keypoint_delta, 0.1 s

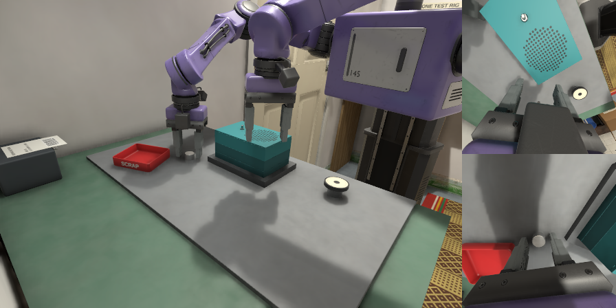R -107 295 651, 0 100 0, 99 0 -15, 44. L 78 199 534, 0 100 1, 100 0 2, 63. Base. Camera 325, 1 42 91, 100 -2 0

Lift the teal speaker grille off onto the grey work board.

R503455502500500498500499501 L500500500 B500500500
